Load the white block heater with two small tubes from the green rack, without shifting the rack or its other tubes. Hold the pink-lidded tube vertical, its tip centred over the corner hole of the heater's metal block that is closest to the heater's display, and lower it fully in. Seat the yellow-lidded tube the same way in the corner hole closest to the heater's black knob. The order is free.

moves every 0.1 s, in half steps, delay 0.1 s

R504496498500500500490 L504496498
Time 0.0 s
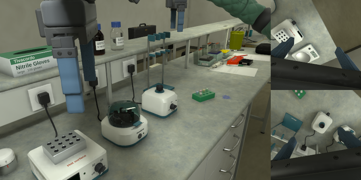C523 R542525469500600500505500400110e655520499 L479530322500600500505500400110e547493215

R509502501500508500500
R516512505500518500500
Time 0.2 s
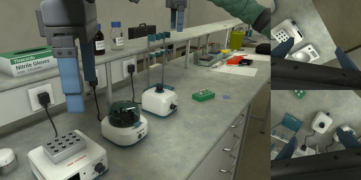C523 R542525469500600500504500400100e655520499 L479530322500600500505500400110e547493215

R521520508500526500500e491556511
R522522509500528500489e497544508
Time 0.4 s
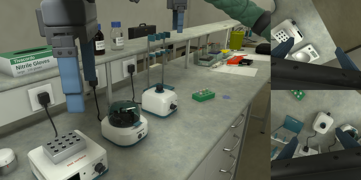C523 R544527470500600500497500400100e655523499 L479530322500600500505500400110e547493215

R522524509500530500500e521504501
R525522509500532500500e544460494 L502498497
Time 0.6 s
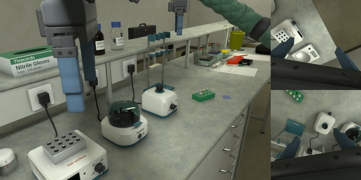C523 R545529471500600500487500401089e654530501 L479530322500600500505500400110e547493215

R526522507502532501500e547454492
R528524508502534501489
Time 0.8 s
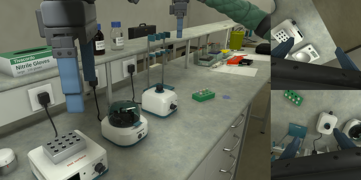C523 R547532473500600500475500403089e660526500 L479530322500600500505500400110e547493215

R529536514500544500500
R534544521500554500489
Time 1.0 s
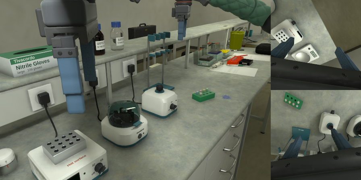C523 R550535473500600500463500407078e666521499 L479530321500600500505500400110e547493215

R536550522500558500500 L502498501
R539550520500560500489
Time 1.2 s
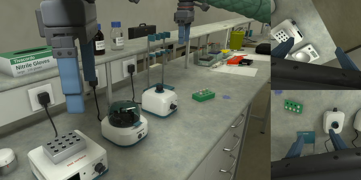C523 R553541476500600500445500417067e673516497 L479530322500600500505500400110e547493215

R539546517500560500500
R539546517500560500489
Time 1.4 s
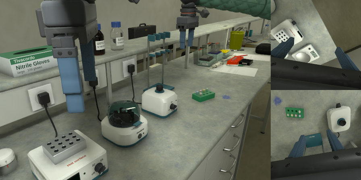C523 R557546478500600500429500430056e680512495 L479530322500600500505500400110e547493215

R537548516500560500500
R536550518500560500489
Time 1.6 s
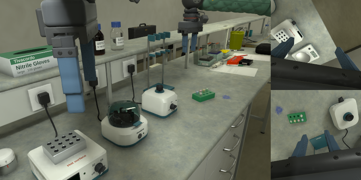C523 R561551480501600500415500447045e685508493 L479530322500600500505500400110e547493215

R535550519502560501500
R537552521502560501493
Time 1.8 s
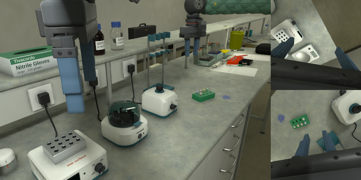C523 R564557482501600500406500466034e690504491 L479530322500600500505500400110e547494215

R536550518500560500500
R537552516500562500500
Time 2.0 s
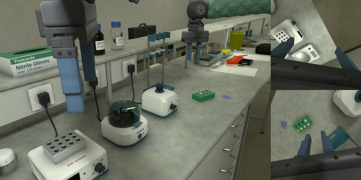C523 R568563485500600500401500487027e694501489 L479530322500600500505500400110e547494216

R534550517500560500500
R534552517500560500500
